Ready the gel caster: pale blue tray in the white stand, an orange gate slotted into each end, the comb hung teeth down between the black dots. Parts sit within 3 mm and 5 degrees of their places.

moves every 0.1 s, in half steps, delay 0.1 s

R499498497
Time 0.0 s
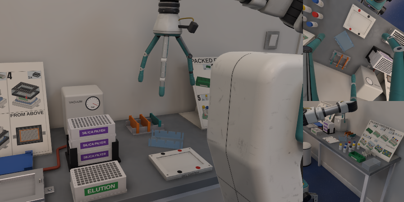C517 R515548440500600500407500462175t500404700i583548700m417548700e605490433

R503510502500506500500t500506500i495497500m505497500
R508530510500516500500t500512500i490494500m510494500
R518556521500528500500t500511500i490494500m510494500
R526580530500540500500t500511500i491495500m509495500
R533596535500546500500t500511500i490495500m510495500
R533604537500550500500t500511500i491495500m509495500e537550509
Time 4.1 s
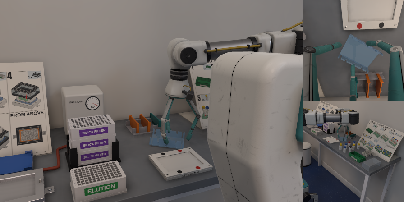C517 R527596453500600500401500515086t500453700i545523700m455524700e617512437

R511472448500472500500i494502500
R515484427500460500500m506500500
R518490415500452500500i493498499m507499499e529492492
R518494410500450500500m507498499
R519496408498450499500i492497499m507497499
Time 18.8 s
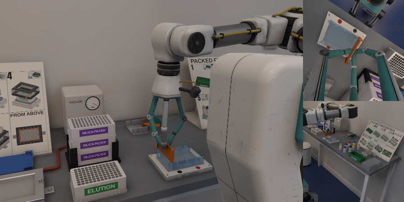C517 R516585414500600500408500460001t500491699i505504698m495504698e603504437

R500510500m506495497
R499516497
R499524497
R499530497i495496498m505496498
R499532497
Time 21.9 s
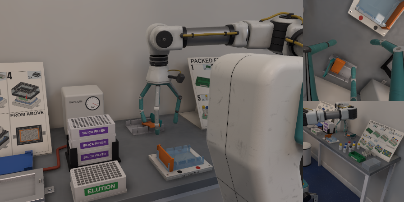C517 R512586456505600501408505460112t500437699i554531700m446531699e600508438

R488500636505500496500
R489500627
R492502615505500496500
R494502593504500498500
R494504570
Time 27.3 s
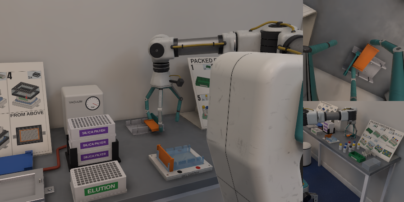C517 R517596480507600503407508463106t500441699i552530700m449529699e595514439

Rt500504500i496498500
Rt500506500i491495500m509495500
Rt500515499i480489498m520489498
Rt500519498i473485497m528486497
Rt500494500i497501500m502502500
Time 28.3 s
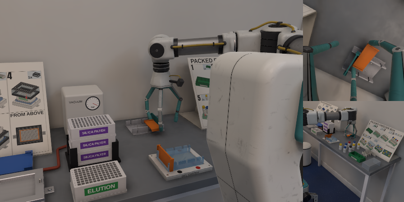C517 R517596480507600503407508463100t500446699i549528699m450529699e595514439

Ri495500500m506499500
Ri494499500m506498500
Rm507498500
Rm508497500
Ri493498500
R499496497m508497500
R499484497i492498500m509497500
R499470497i492498500
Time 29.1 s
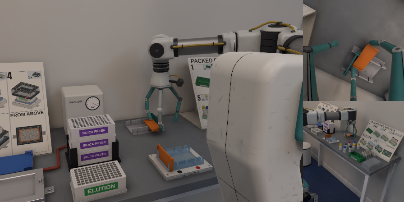C517 R517596480508600503407508463099t500446699i549528699m451528699e595514439

R498444496504500493500i491498500m509498500
R499422490508500484500m510498500
R514412466511500474500i490497500e475442491
R535418437514500466500e493436489
R561442406517498461500m511498500e511444490
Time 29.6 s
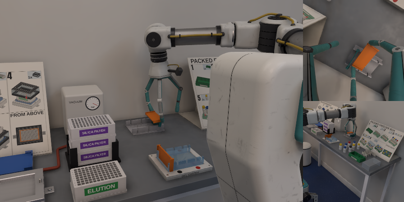C517 R519585479515599507409517463099t500446699i549528699m451527700e593508438

R577466388518498460500i489498500e521450492
R586486377517498458500e517438485
R589496372517498458500i488498500m512498500e502422478
R592502369515500457500e486414473
R592504369515500457500e472414469
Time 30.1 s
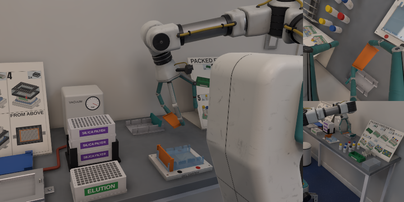C517 R535579458540590519417544465098t500446699i549527700m451527700e595496436

R593506370515500457500i487497499e459422467
R590512375515500460500m513497499e453444473
R577534395513500468500i486497499e455476486
R559558421508500476500
R534572453m514498499
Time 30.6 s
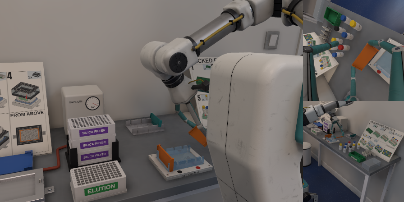C517 R553581436560575528431567471098t500446699i549527699m451527700e589482430

R518568476i486498499
R505546489i485498499
R501524494m515498499
hold
Ri484498499
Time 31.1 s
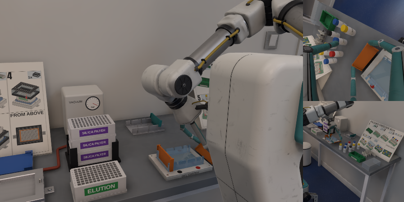C517 R556591432564572528434570471098t500446699i549527699m451527700e583487432

Rm516498499
hold
Rm517498499
R493500496i483498499
R490500494501500503500m517497499
R490496494495500511500
R492490495491500522500i482498499m518497498
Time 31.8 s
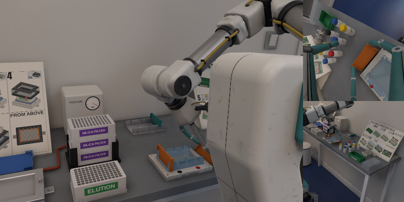C517 R556592431563572528434569471098t500446699i549527699m451527700e583488432

R495486497486500529500
R495486497486500534500
R492486495485500535500m519497499
R492488495485500535500i481498499
R490490494485500535500
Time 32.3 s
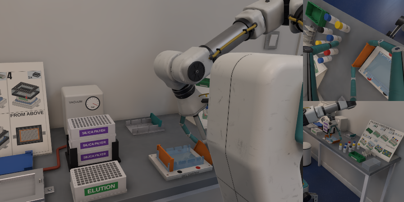C517 R554591430548585521422552466098t500446699i549527699m452527699e597487433

R490494494486500534500
R492496495489500526500i480498499m520497499
hold
hold
hold
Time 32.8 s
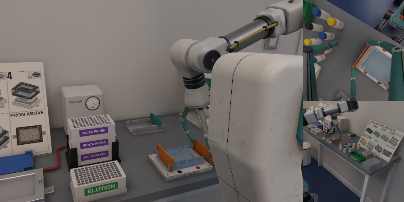C517 R551591430532594514414535463098t500446699i549527699m452527699e612489432

Ri479499499m521498499
R498498496
hold
Ri478498499m522497499
hold
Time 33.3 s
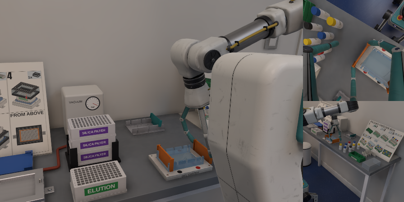C517 R551591429531594514414534462098t500446699i548527700m451527699e613489432

R498500496
Ri478498498
Rm523497499
Ri477498498
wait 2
R504482500506500487500m524497498e476482497
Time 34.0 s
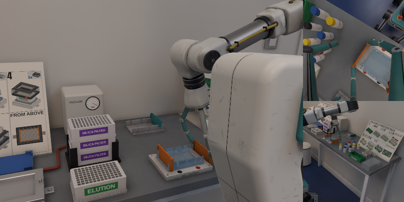C517 R551591429531594514414534462098t500446699i548527700m451527700e612489432

R509468501513500472500i476498498e447464495
R504450500518500460500
R493442496520500456500m525497498
R470448484517500461500
R449460475513500472500
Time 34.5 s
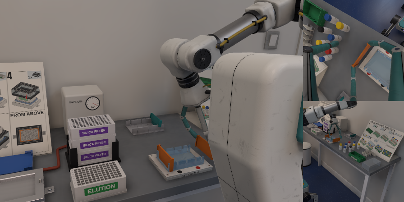C517 R553585430546586520421550465098t500446699i548528700m451527700e601483431

R437478468i475497497
R439490469
R458496476m526497497
R476498485
Ri475496497
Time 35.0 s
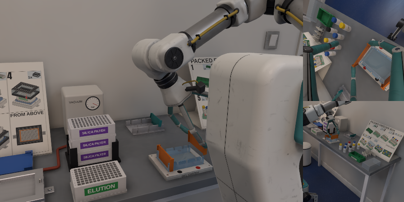C517 R544580426556579525428561468098t500446699i548528699m452528700e582481429

Ri474496497m526496497
Ri474495497
Rm527496497
Ri473495497
R503498499497500508500
R509498501494500513500
R509498501495500516500
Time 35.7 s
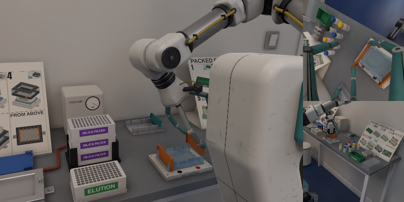C517 R543580425556579524427561468098t500446699i548528699m452528700e581481429

R507498500496500510500i472494498m528496497
hold
hold
Ri471494497
hold
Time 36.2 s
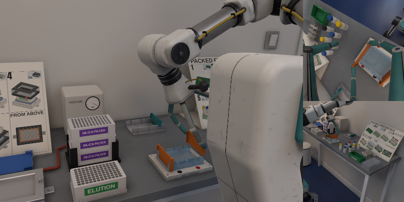C517 R544580426550583522424555467098t500446699i549528699m452528700e588481430

hold
Ri471493497
R498502496i470493497m529496496
R498508496
R498516496
R499524497e495510504
R499530497i469493497
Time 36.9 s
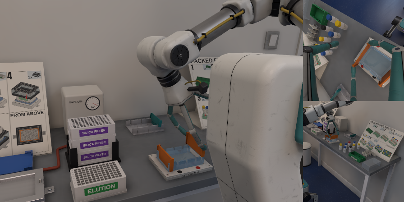C517 R543582425550583522424555467098t500446699i549528699m452527699e587482430

R500530496m529495497
R499528497
R499518497i469493496
Ri468493496m530495496
hold
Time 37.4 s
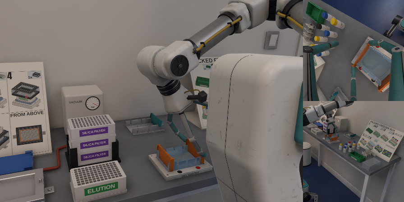C517 R544587425551583522424555467097t500446699i548527699m452527699e585484431

hold
Ri468494496
Rm531495496
Ri467494496
Rm531495497
hold
hold
Rm532495496
Ri466494496
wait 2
R501498498t500494500i471497497m527498498
Rt500488500i477501499m521502499
R503498499t500485500i484505501m514506501
Rt500485500i491508502m508508502
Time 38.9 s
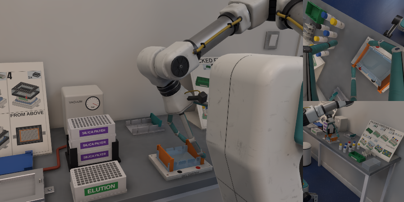C517 R544588425551583522424555467103t500439699i548529700m451529700e585484431

Ri495507502m505508502
Ri498507501m502507501
Ri501506500m499506500
Ri503506499m497506499
Ri505506499m495506499
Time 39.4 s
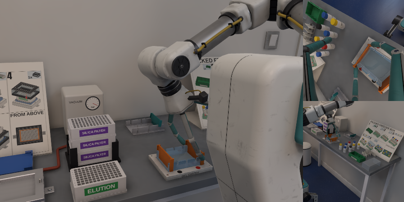C517 R544587426550583522424555467123t500424700i549539702m450540702e586484431

Ri513499499m488498499
Ri513496499m488495499
Ri510496499m491495499
hold
Ri502500499m498500499
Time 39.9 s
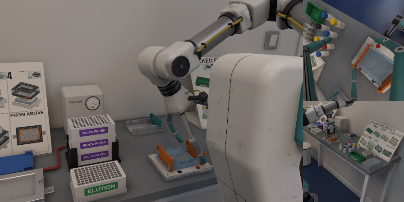C517 R544588426550583522424555467138t500424700i564538700m436538700e586484431

hold
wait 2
R499486497
R499472497
R499452497
R496440502499500502500t500503500i497498500m503498500
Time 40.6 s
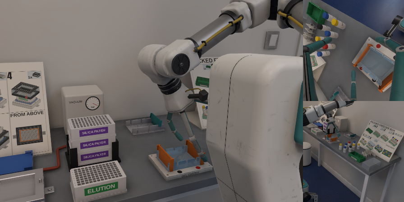C517 R544586426550583522424555467140t500424700i566538699m434538699e586484431

R485450531495500511500t500508500i492495500m508495500
R471468562490500520500t500512500i489494500m511494500
R458486594486500529500t500512500i489494500m511494500e567522514
R451494613484500537500t500512500i489494500m511494500e570534516
R445498621483500542500t500512500i489493500m511494500e565542517
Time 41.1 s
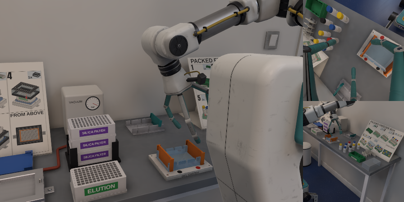C517 R539579435541589518418545464110t500439700i553531699m447531699e594482431

R446498624483500542500t500512500i489494500m511494500e555548518
R446500629483500542500t500512500i489494500m511494500e546550517
R446500629483500542500t500512500i490494500m510494500e534554517
R444500628484500544500t500512500i490494500m510494500e525554516
R445502626484500544500t500512500i490494500m510494500e513558517
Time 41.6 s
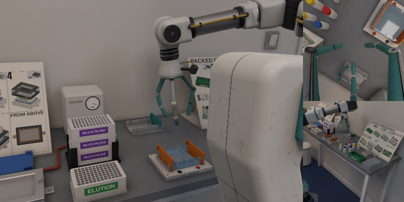C517 R527580458516599506410517461069t500459700i535521699m465521699e603490434

R445504626484500544500t500512500i490494500m510494500e501560517
R447506623485500543500t500512500i490494500m510494500e482560517
R451516613488500535500t500504499i496497499m504497499e463558517
R456524597490500527500t500512497i485491496m515491496
R468532567t500502500i497498500m503498500
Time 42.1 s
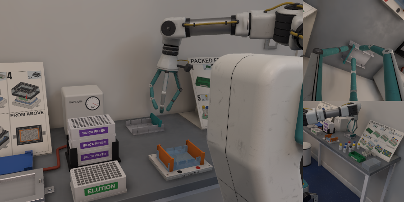C517 R515582482489599494409488460037t500476699i522512699m478512699e602501437

R479536537499500509500t500507498i491495498m508495498
R492530514t500496501i505503502m495503502
R496516502
Rt500496502
Rt500499501
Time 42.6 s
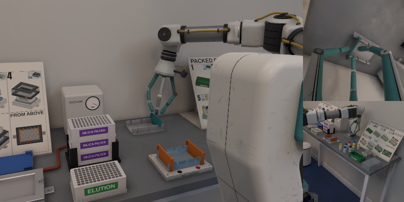C517 R512588488484598493410482461031t500478699i519511699m481511699e597507438

hold
R499498497
hold
R495504497501500498500
R493512496500500496500
R492524495
R492530495t500503500i498499500m502499500
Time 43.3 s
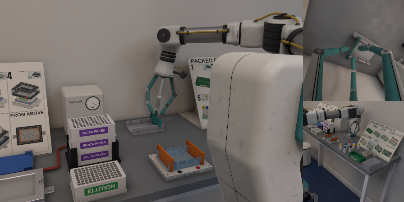C517 R511589488485599493410483461032t500478700i519511699m481511699e597508438

R493530496t500509500i493496500m507496500
R496524495t500512500i490495500m510495500
Rt500505500i491495500m509495500
Rt500504500i496498500m504498500
Rt500503499i498499499m502499499
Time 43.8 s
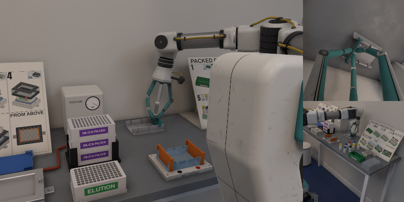C517 R510594488486599493410484461009t500488700i509505699m491505699e595510439

Rt500512496i489494495m511494495
Rt500517493i481489491m519489491
Rt500518493i481487491m519487491
Ri484488492m516488492
Rt500516494
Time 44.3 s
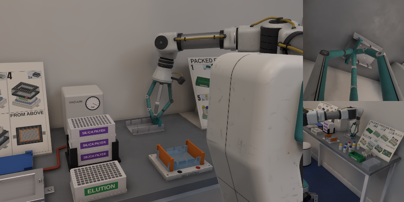C517 R510594488486599493409484461000t500493698i504504697m496504697e595511439

R499496497t500515494i486489493m514489493
R499486497i487489494m513489494
R501472498e497484498
R504450500
R509434496t500514495i488489494m512489494
R509428470501500498500t500513495i489489494m511489494
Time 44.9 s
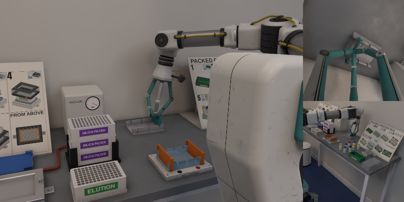C517 R511591488486599493409484461000t500492698i504504698m496504698e595509439

R511432436502500497500m510489494
R511448399504500493500i490490495m510490495e551456490
R514466372505500492500e558458487
R515484356504500490500i490489495m510489495e553462486
R516494350504500490500i487491494m512492494e545470488
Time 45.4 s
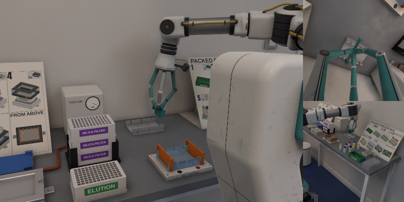C517 R513580477488599495409487460001t500492698i505504698m495504698e603500437

R516498350501500491500e538474488
R515498347501500491500e533474488
R517498345501500491500e521476489
R515498347504500490500e512470489
R515498347504500490500e502470489
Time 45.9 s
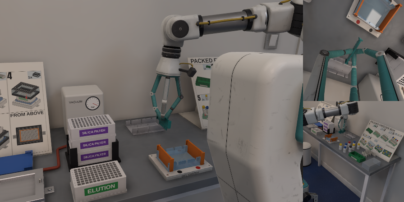C517 R516580448494600498408493460001t500492698i504504698m496504698e610494434

R516502350504500490500e494472491
R516512361e489484495
R513526381e487492499
R509538418499500497500
R504544453
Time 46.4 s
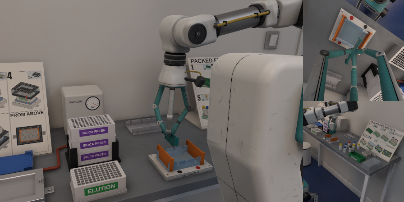C517 R519581421499600501408499460001t500492698i504504698m496504698e609489433

R501534479
R500520493498500499500
hold
R499500497
hold
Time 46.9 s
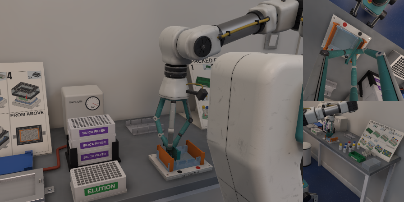C517 R520587416500600500408500460001t500492698i504504698m496504698e607491433

hold
R499502497
R499508497
R499514497
R499518497t500512496i488491494m511490494
R499520497
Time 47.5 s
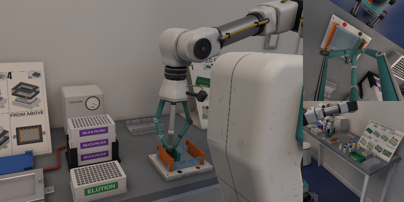C517 R520589416500600500408500460001t500492698i504504698m496504698e607491434

R499520497
hold
Ri489492495m510492495
R499502497
hold
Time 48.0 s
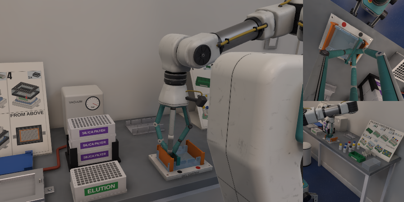C517 R520592416500600500408500460001t500492699i504504698m495504698e606493434

Rt500512496i490492495
hold
Rt500509497i493494497m507494497
Rt500503499i497498499m502498499
R498500499t500499500i501500500m499500500
Rt500499500i501500500m499500500
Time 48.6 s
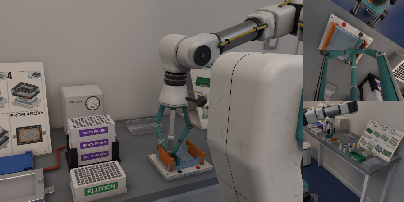C517 R520592416500600500408500460002t500492699i505504698m495504698e606494435

R498502499t500499500i502501500m499501500
Rt500498500i502501500m498501500
R501498498t500495500i505502500m495502500
R501488498t500495500i507503501m493503501
R499478497i508504501m493503501
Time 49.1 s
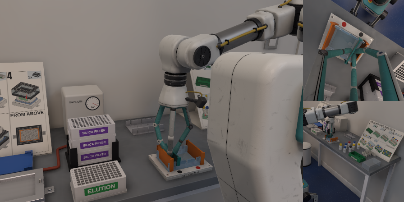C517 R520592416500600500408500460009t500487699i508505698m492506698e606494435

R499460497i505502501m496502501
R499444497t500496500i504502501m496502501
R501426491t500491501i507504501m492504501e515460483
R502416485t500486500i511506500m488506500
R504414482t500484500i514508500m486508500
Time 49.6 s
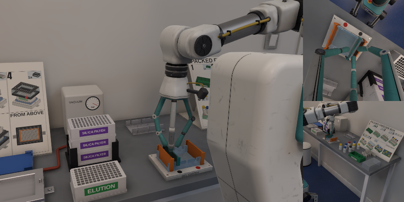C517 R521585416500600500408500460028t500479699i518510699m483510699e608490433

R506416480
R506428483i505503500
R504444486t500499500
R502464489
hold
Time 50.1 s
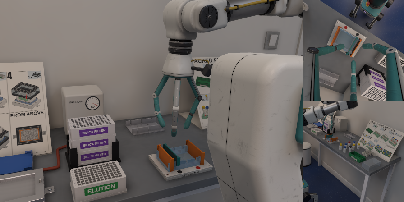C517 R522570413499600500408500460060t500464699i531518699m469518699e611483430

hold
hold
hold
hold
hold
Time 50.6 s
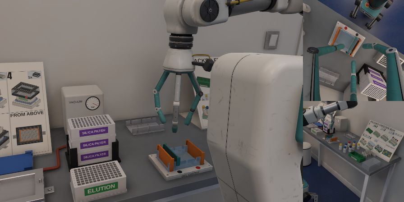C517 R522568413500600500408500460060t500464699i531518699m469518699e611482429

hold
hold
hold
hold
hold
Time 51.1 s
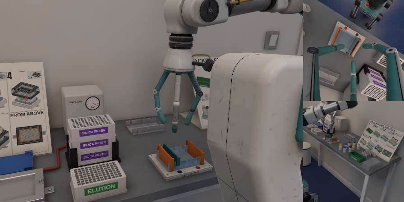C517 R522568413500600500408500460060t500464699i531518699m469518699e611482429

done
